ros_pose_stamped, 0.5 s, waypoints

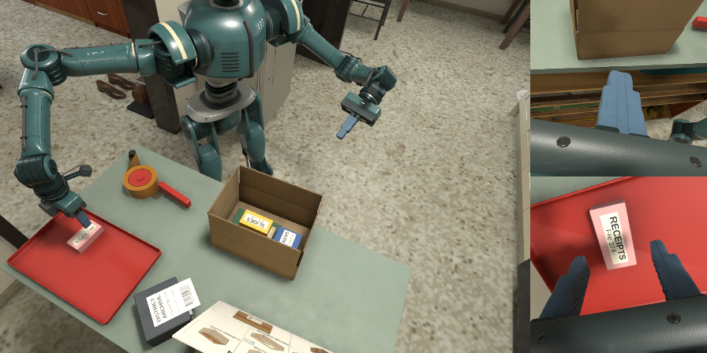R 212 -652 114, 2 1 -100, 93 37 2, 59. L 507 68 247, 10 -84 -54, -99 -12 0, 0. Base. Camera 858 -570 893, -45 43 -79, 64 77 6
right_pose: {position: {x: 0.2122, y: -0.6520, z: 0.1144}, orientation: {x: 0.561, y: 0.828, z: 0.009, w: 0.004}}
right_gripper: {position: 0.0592}
left_pose: {position: {x: 0.5073, y: 0.0679, z: 0.2470}, orientation: {x: 0.656, y: -0.581, z: 0.361, w: 0.318}}
left_gripper: {position: 0.0000}
base: {forward: 0.0000, left: 0.0000, turn_left: 0.000}

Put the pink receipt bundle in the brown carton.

right_pose: {position: {x: 0.2081, y: -0.6613, z: 0.1040}, orientation: {x: 0.566, y: 0.824, z: 0.005, w: 0.006}}
left_pose: {position: {x: 0.5075, y: 0.0682, z: 0.2466}, orientation: {x: 0.657, y: -0.581, z: 0.361, w: 0.318}}
left_gripper: {position: 0.0001}
base: {forward: 0.0001, left: 0.0002, turn_left: 0.000}
